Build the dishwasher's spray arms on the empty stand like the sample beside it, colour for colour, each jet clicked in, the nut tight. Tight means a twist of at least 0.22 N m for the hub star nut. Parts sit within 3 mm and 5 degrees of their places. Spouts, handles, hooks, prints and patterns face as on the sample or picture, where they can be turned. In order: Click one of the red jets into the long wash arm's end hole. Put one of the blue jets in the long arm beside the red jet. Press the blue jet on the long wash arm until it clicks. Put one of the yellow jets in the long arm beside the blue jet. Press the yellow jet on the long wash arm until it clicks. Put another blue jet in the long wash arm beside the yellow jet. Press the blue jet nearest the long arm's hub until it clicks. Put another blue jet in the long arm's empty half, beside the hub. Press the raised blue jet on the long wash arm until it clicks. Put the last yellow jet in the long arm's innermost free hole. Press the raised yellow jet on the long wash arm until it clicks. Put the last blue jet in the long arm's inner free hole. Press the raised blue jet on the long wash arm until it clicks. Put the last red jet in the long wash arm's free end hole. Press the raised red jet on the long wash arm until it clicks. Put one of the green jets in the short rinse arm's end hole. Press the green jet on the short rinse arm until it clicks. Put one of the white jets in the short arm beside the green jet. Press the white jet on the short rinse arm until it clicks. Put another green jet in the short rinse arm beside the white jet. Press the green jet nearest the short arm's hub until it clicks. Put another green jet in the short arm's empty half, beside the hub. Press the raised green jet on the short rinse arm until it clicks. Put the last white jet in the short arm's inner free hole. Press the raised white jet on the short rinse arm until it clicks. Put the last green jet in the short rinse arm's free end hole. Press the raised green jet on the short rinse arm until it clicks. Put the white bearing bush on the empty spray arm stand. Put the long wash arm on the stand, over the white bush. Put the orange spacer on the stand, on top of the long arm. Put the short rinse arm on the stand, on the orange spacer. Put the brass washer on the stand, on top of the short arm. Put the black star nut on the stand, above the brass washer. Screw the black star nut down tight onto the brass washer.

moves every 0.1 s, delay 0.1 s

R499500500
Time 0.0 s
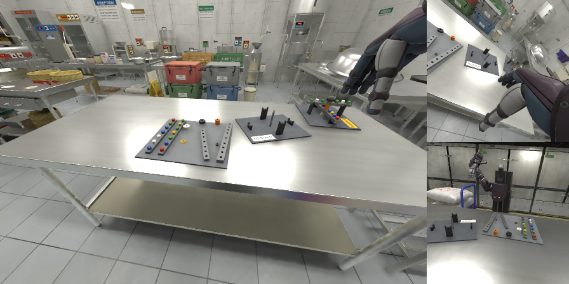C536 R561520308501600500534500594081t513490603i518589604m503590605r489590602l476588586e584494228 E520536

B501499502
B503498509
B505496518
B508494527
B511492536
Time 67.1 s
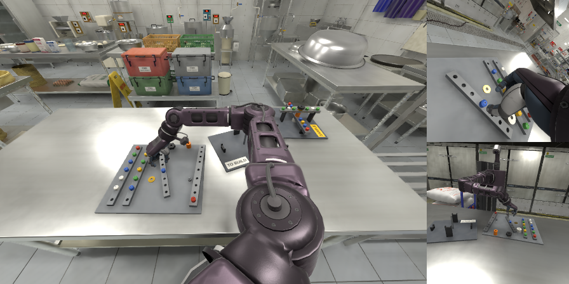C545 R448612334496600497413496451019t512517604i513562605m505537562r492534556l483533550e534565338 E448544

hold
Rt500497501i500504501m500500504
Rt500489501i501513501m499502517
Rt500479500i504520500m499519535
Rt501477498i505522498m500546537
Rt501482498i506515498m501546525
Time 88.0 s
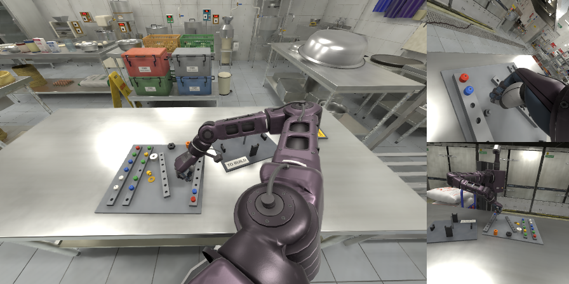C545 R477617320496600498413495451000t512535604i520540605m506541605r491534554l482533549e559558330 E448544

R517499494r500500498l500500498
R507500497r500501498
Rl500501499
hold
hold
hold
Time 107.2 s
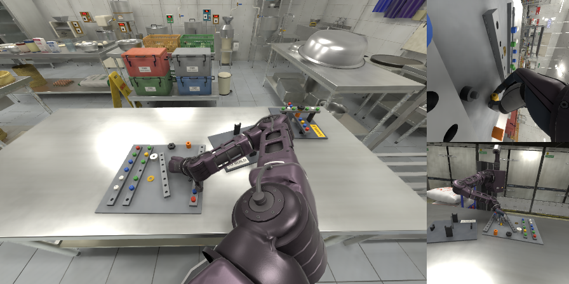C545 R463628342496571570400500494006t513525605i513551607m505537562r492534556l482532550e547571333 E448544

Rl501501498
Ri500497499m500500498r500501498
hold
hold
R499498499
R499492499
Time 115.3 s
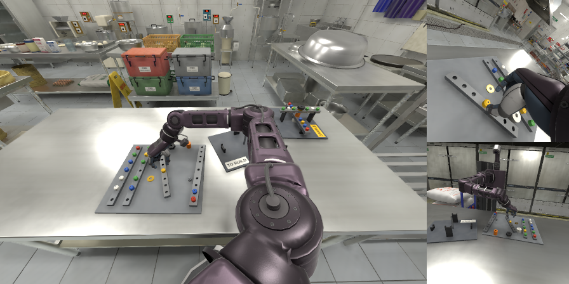C545 R448615334497600493411494455020t513517605i513562605m505537562r492533556l482533550e533566338 E448544

R500499498503497501500
R500499499503498501500
hold
hold
hold
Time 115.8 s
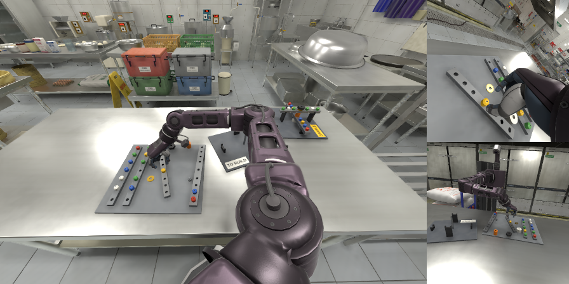C545 R448615334496600498413496451020t513517605i513562605m505537562r492533556l482533550e534566338 E448544

Rt499499500i500501500m500500501
Rt499493501i501508501m499501510
Rt499484501i503517501m499510528
Rt500477499i505520500m499533539
Rt500479498i503518498m500550532
Ri504511498m501540516
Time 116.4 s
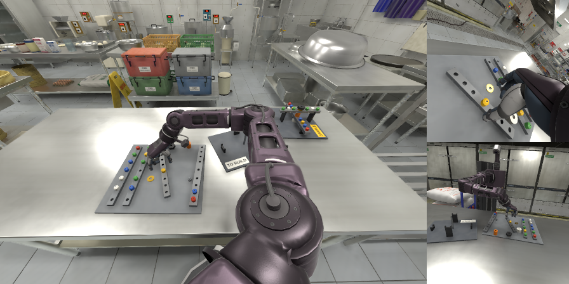C545 R448615334496600498413496451056t512499605i516581606m504554597r492533556l482533550e534566338 E448544

Rm501525503
hold
hold
hold
Rt500516501i500489501m500489499
hold
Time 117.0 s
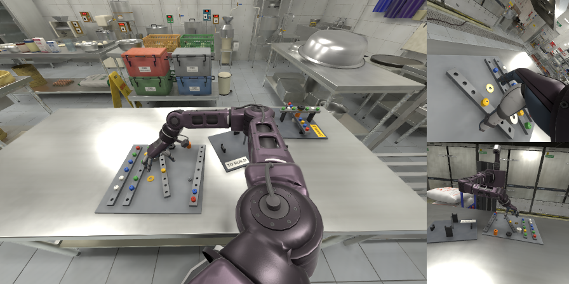C545 R448615334496600498413496451081t512490603i519588605m505589606r492533556l482533550e534566338 E448544

Rt500514500i500488500m500489499
Rt500510499i501490499m500488500
Rt500513500i501489500m500487501
Rt500514500i500488500m500488500
Rt500505500i500488500m500488500
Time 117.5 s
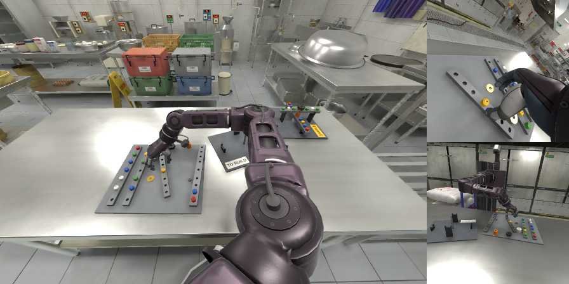C545 R448615334496600498413496451043t512513604i520569605m505568605r492533556l482533550e534566338 E448544

Rt500503500i500495500m500495500
Rt500502500i500495500m500495500
Rm500497500
Rt501503500
Rt502516496i499491498m500491497r500500498l500501498
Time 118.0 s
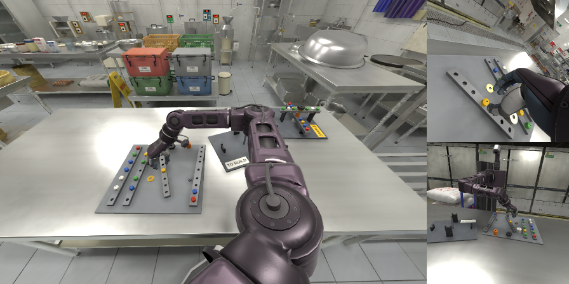C545 R448615334496600498413496451027t512519604i520559605m505559605r492533556l482533550e534566338 E448544

R500503498t501506499i500496499m500497499r500500499l500500499
R500508498t500498500i500501500m500502500l500500501
R500513499t499492502m500505502r500500501l500500501
R500515499i500504501
R500515499
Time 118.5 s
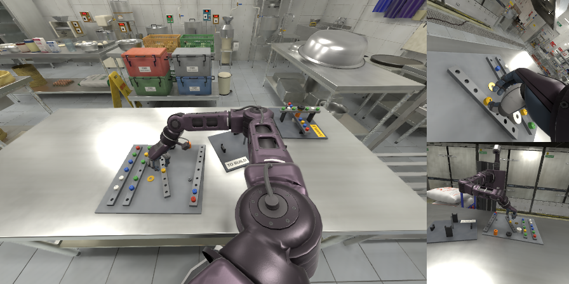C545 R448619334496600498413496451023t513522604i520557605m505558605r492533555l482533550e534567338 E448544

R500512499
R500508499
R500503499
R500501499
hold
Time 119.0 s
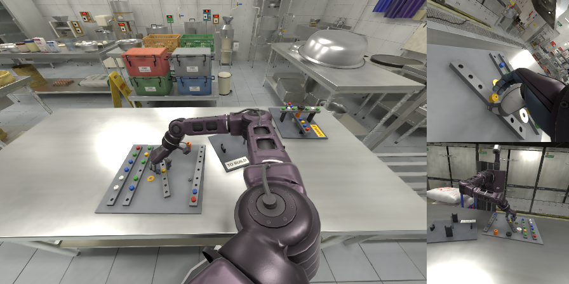C545 R448624334496600498413495451025t513521604i520558605m505558605r492533555l482533550e533569337 E448544

hold
Rt500506500i500495500m500495500
hold
Ri500495500m500494500
Rt500505500i500495500m500494500
Rt500504500i500495500m500494500
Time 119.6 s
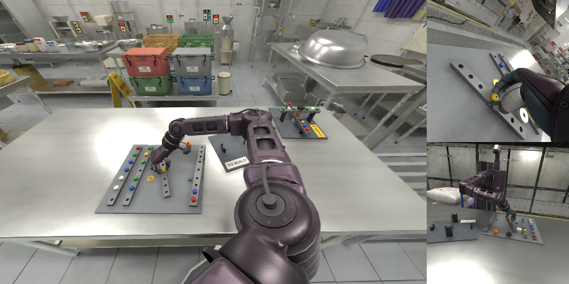C545 R448624334496600498413495451014t513526605i520553605m505553606r492533555l482533550e533569337 E448544

Rt500499500i500495500m500499500
Rt500504498i500498499m500497498
Rt501514495i499495497m500493496r500501498l500500499
Rt502523491i498492496m499489495r500500497l501500498
Rt502518494i499493498m499492497
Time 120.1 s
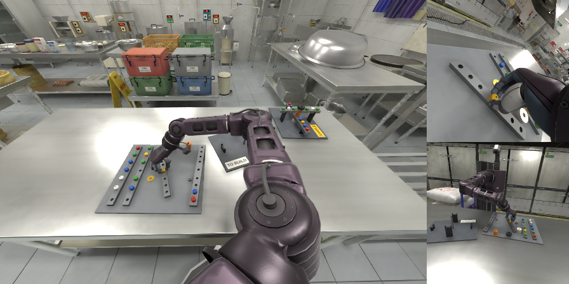C545 R448624334496600498413495451010t513528604i520550605m505550605r492534554l482533549e533569337 E448544

Rr500500498l501500498
Ri499492497m500491496r500500498l500500498
R500496498t501515495r500500498
R501491498r500500498l500500498
R507488496
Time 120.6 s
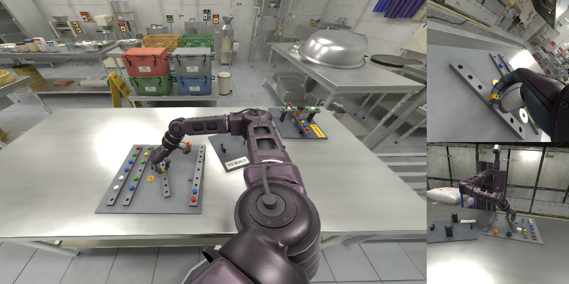C545 R448623334496600498413495451009t513529604i520550605m505550605r492534551l482533547e533569337 E448544

R516488492r500500498l500501498
R527491487
R538495482
R544497479t501518493i498492497m500490496r499501499l500501498
R546497478t501520492i498490497m500489495
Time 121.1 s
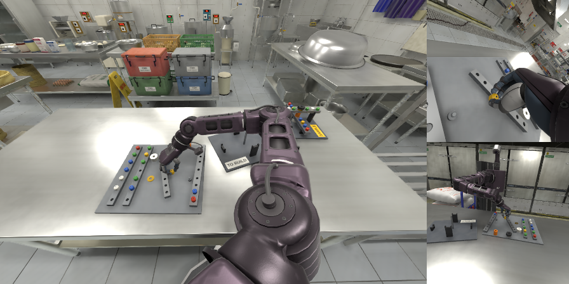C545 R462618328496600498413495451009t513529604i520549605m505550605r492534549l482534544e545564335 E448544

R544497479t501523490i498489496m500488494
R539498481r500501499
R530499485
R519499490t501522491r500501499
R510500495t501519493i497491497m499490495r500501499
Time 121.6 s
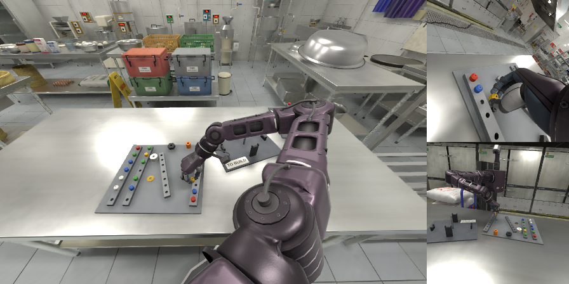C544 R482617319495600498413495451008t513529604i521549605m506550606r492535548l482535543e564555327 E448544

R503500498t500515494i497493497m499491496
hold
R499500499500500499500
hold
hold
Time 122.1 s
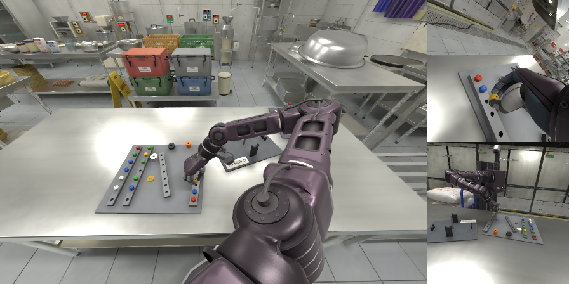C545 R483617319496600498413496451009t513528604i520550605m505550605r492536547l482535543e566554325 E448544

R499506499500500501500
R500511499500500502500
R500513499
R499510499
R499506499
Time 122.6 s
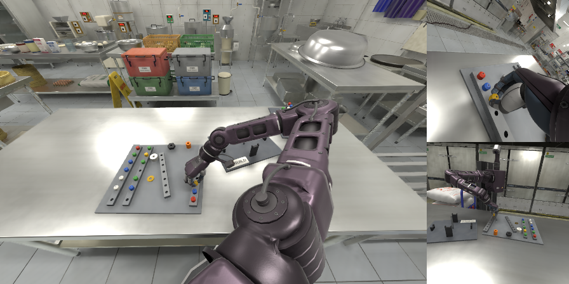C545 R483621318494600498413494451009t513529604i520549605m505550605r492536547l482535543e566554325 E448544

Rt501518493i499492497
Rt501521492i499491497m500490495
Rt502523491i498490496m500489495
R499504500
R499507500
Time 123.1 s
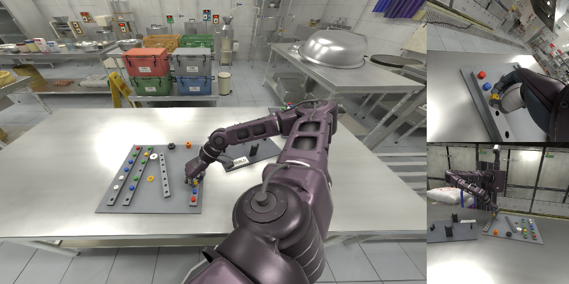C544 R483622319494600498413494451008t513529604i520549605m505550605r492536547l482535543e566555326 E448544

R499509500i498489496
R499510500
R499510500
hold
hold
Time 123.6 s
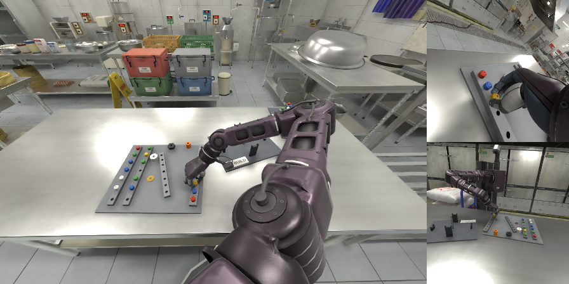C544 R483623319494600498413494451008t513529604i520549605m505550605r492536547l482535543e565555327 E448544

R500504500
R500500499
hold
hold
R499500498t502517494i498492497m500491496
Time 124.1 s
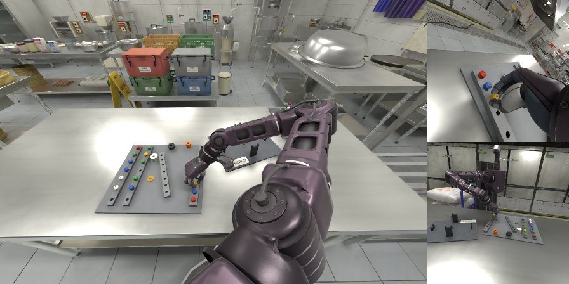C545 R483622318494600498413494451008t513529604i520549605m505550605r492536547l482535543e566555326 E448544

Rt501506498i499497499m500497499
R499499499t500499500i500501500m500501500
R499498499t500497500i500503500m500503500
R500492499t500496500i500505500m500505500
R500485499t500490500i500510500m500510500r500500503l500500502
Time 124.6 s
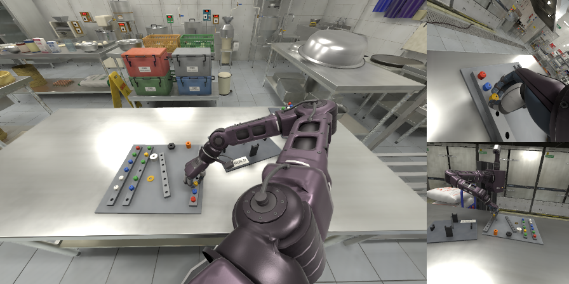C545 R483622318495600498413494451013t513526604i520552605m505553605r492536547l482535543e566555326 E448544

R499481499500500499500t500492500m500508500r500499503l500499503
R499481499500500498500i500505500m500505500r500498506l500498505
R499488500r500499504l500499503
Rr500500503
Rr500500502l500500501
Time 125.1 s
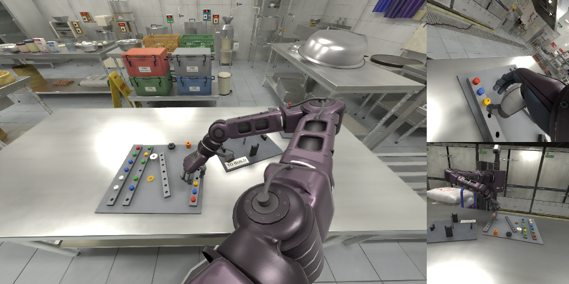C544 R483614318496600498413496451030t513518604i520560605m505561605r492534553l482533547e567553325 E448544

R499500499
Rt507491500i498495500m498495500r500498497l501498498
Rt508484501i499494500m498493500
Rt508485501i499490498m499491497l501499498
Rt508489500i500490497m501491496r500499498
Rt508491499i500490497m501491496
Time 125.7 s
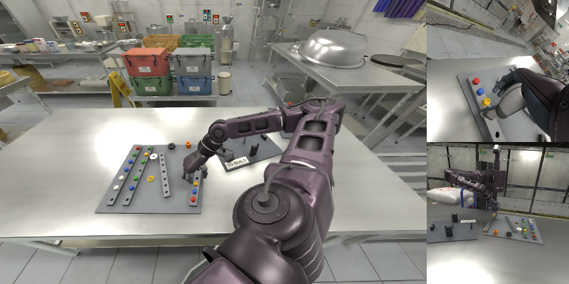C545 R483614318496600498413496451037t521503605i519552604m503553604r492532551l482532546e567553325 E448544

Rt508491498i499491496m501491495
Rt508493498i499491496m500492495
Rt508496498i499491495m500492494
Rt508499498i499492495m500492494
Rt508500498i499492495m500493494
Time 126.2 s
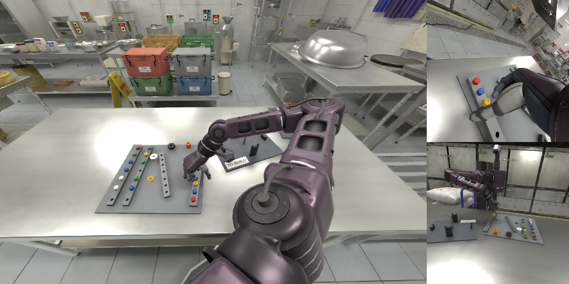C545 R483614318496600498413496451033t534493603i518538598m504540596r492532550l482532545e567553325 E448544

Rt508500498i499492494m500493494
Rt507500498i499494494m500494493
Rt507500498i499496496m500494493
Rt507501498i499498497m500494493
Rt507501498i500498497m500495493
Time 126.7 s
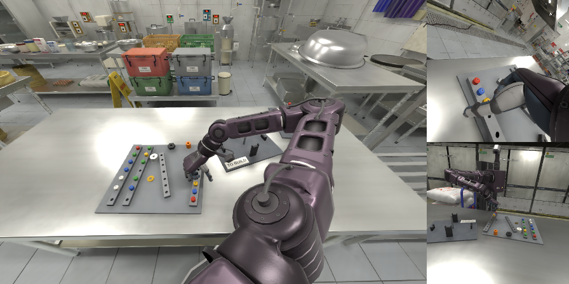C545 R483614318496600498413496451023t545493600i516528590m504529586r492532550l482532545e567553325 E448544

Rt507501497m500495493
R498500499t507501497i500499497m500496492
Rt507501497i500499497m500497493
Rt507501497i500499497m500498495
Rt507501497i500499497m500500496
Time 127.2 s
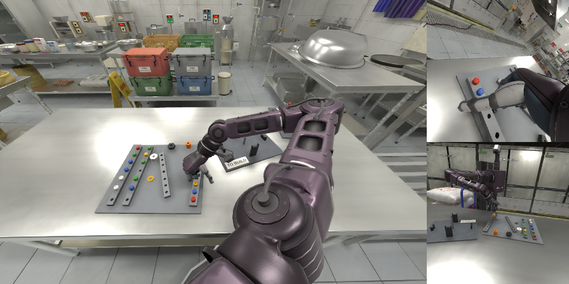C545 R483614318496600498413496451017t556494596i516526585m504523574r492532550l482532545e567553325 E448544

Rt507501496i500499497m500500496
R500501499499500501500t518505488i500499494m500502494
R500504499498500503500t519505486i500499494m500502494
R500507499497500505500t518506485i500500494m500503494
R500508498497500506500t516507483i500500494m500503494
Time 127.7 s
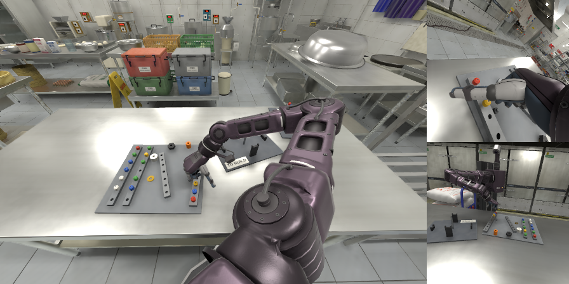C545 R483615318493600496413492451013t577499582i516524578m504524566r492532550l482532545e567553325 E448544

R501508498497500506500t514508482i500501494m500503494
R501508498497500506500t512508482i500501494m500504495
R500508498497500506500t510508482i500501494m500504495
R500507498497500506500t508508483i500502494m500504495
R500508498497500506500t506509482i500502494m500504496
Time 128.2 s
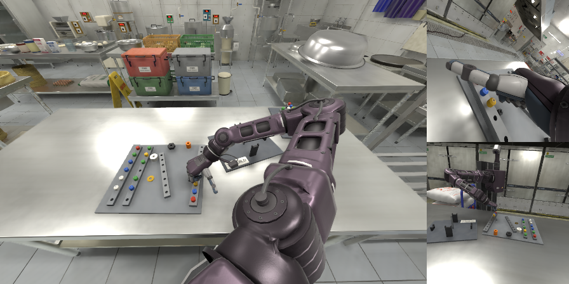C545 R483619317482598490415480452005t597511555i516526568m504530557r492532550l482532545e568553324 E448544

R501508498497500506500t504508484i500502494
R500507498497500506500i500503495
R500506499497500505500i501503495
R500505499498500503500i501503495
Ri501504496
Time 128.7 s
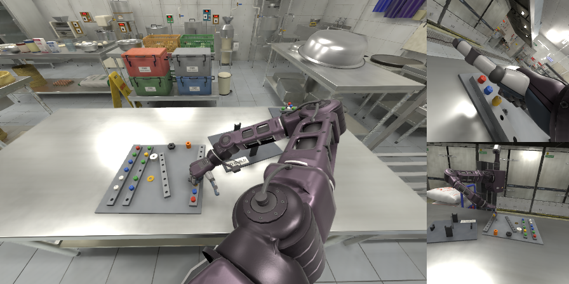C545 R484623316473595484417468454000t603520537i517530559m504534554r492532550l483532545e568554324 E448544

Ri500504496
Ri500504497
hold
R499502499l501501500
R500507498
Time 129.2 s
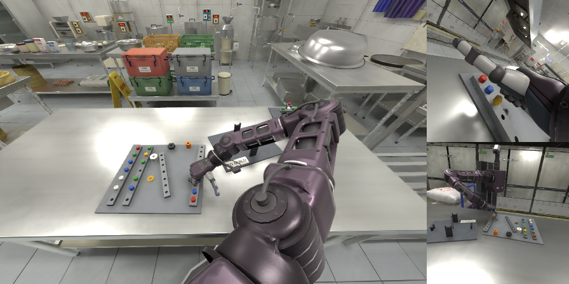C545 R484624316472595484417468454002t603520537i517535554m504534554r492532550l483532545e568554324 E448544

R501510498
R500508499l501500500
R499506500
R499506501l501500500
R499507501500500500500
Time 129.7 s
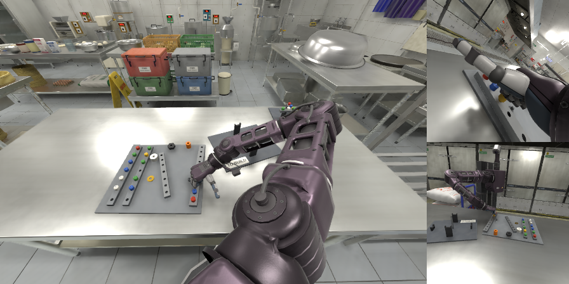C544 R484627316472595484417468454002t603520537i517536554m504534553r492532550l484532545e567555325 E448544

R500510501
R500511501l501500500
R500512501
R499510501
Rm500499501l501501500
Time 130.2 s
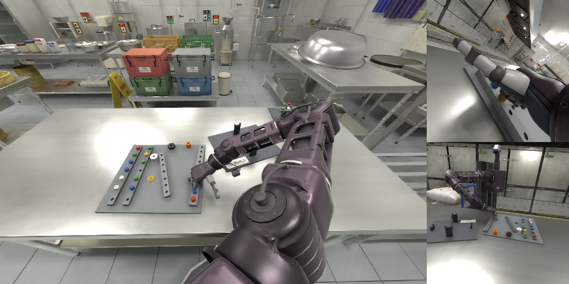C544 R484629317471594484418467453002t603520537i517536554m504535553r492532550l484532545e566556326 E448544

Rm500500501
hold
hold
R499501499m500499501
R498492499
R498480499
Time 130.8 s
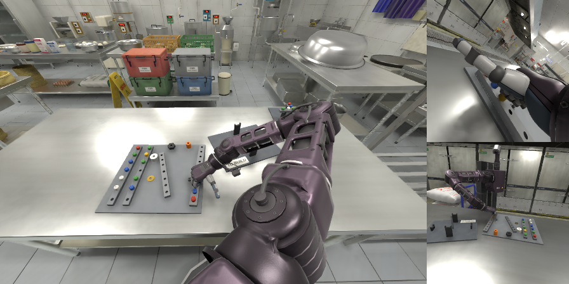C544 R484628317472595484418468454003t603520537i517536554m504535553r492533550l484533545e566556325 E448544

R499472498
R499479498
hold
hold
hold
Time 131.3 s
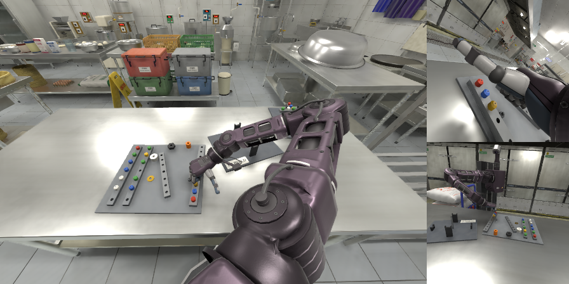C544 R484620316472595484417468454002t603520537i517536554m504535554r492533550l484533545e569553323 E448544

R496494499t497494512i500495509m500497512r499501506l499500504
R490489499501500499500t483484536i500499533m500509541l498500505
R476492499502500497500t462480553i503523550m501525550
R461498498502500496500t439486552i503528540m501527537
R451501498502500495500t425502534
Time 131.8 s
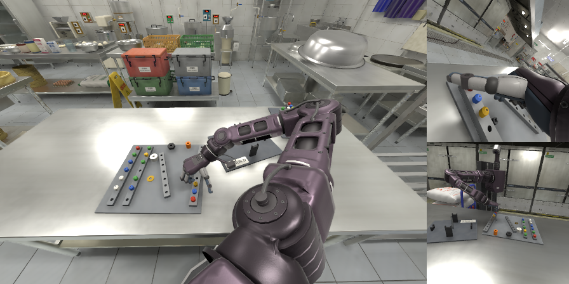C544 R477617316475596486417471453030t579502580i518542597m504546599r492533555l482533550e567554325 E448544

R447502499503500494500t444507515e455522524
R447502498504500494500e449517522
R447502498504500494500t491507500e447511519
R447503497504501494500t498511500
R447503498504501494500t500513500
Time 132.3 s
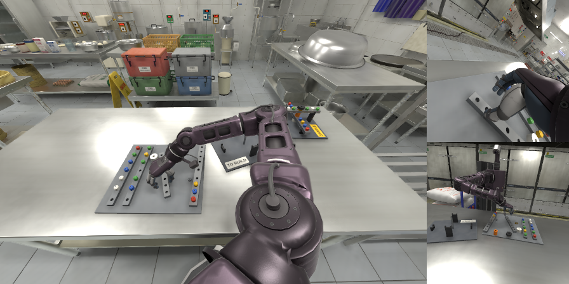C545 R450618315485599491415483451037t513508604i520558605m505558605r492534556l482533550e543564336 E448544

R448502498504500494500t501513499i500494499m500495498r500500499l500500499
R450503498503500494500t500504500i501500500m500501500r500501500l501500500
R459505497503500496500t500511498i500495499m500495499r500500499l500500499
R470508498502500497500t499500501i500503501m500503501r500500501l501500500
R483510499t500499500
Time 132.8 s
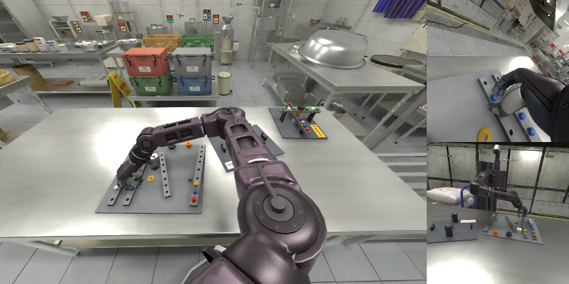C545 R426621315495600497413494450018t513524604i520554605m505555605r492534555l482533550e514568338 E448544

R494511499t500496501
R499507499501501500500i500502500
hold
hold
hold
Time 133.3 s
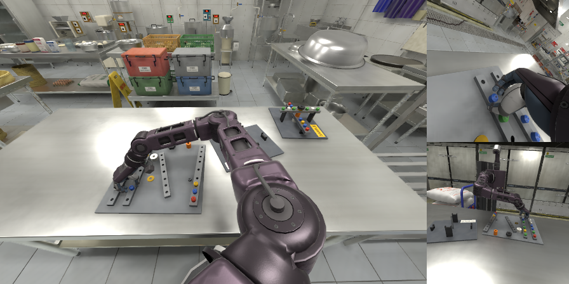C545 R422624315497600498413496451025t513521605i520558606m505558605r492534556l483533550e508570337 E448544

hold
hold
R501499498
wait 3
Rt500506500i500494500m500495500
hold
Rt500506500i500494500m500495500
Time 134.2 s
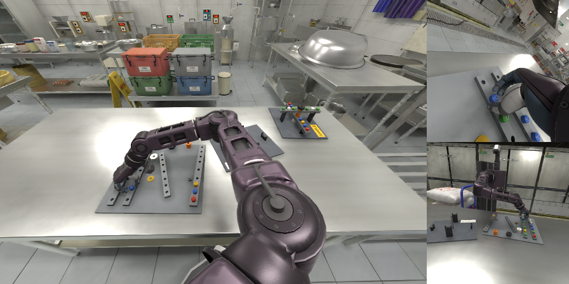C545 R423624315496600498413496451020t513523605i520556606m505556605r492534556l483533550e508570337 E448544

Rt500505500i500494500m500495500
Rt500505500i500494500m500495500
Rt500500499i500494500m500499500
Rt500507498i499497499m500497499r500500499
Rt501516494i498494497m500493496r500500498l500500498
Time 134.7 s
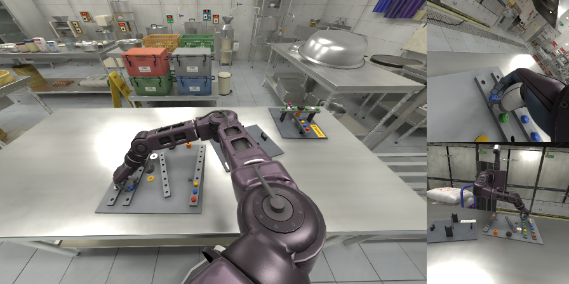C545 R423624315496600498413496451012t513526605i520549606m505552606r492534556l483533550e508570337 E448544

Rt502520493i498493496m500491496r500500497
Rt502518494l500500498
Ri499492497m499491496r500500498l500500498
Rr500500498
R501497499r500500498l501500498
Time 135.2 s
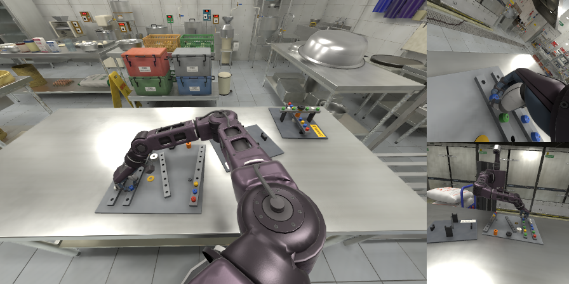C545 R423624315496600498413496451009t513529604i520549605m505551605r492533553l482533547e508570337 E448544

R502491499
R508488500r500500498l500500498
R517489502
R529491504e528492504
R540494506t501516494r500501498l500501498e539492503
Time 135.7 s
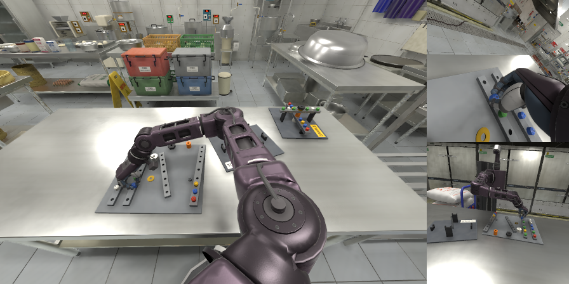C545 R428620316496600498413496451008t513529604i520549605m505551605r492533550l482533545e512568338 E448544

R547497507t501517493i498491497e547491501
R550498507t501520492i498490496m500489495
R550498507t501522491i498489496m500488494r500501499l500501499
R550498507
R550498508t502523490i497489496
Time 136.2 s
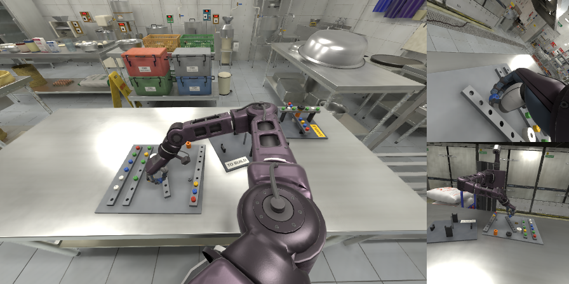C545 R453619320496600498413496451008t513529604i521548605m506551605r492535548l482534543e536563338 E448544

R549498507r499501499
R548498507
R546498507
R538498506
R527498504
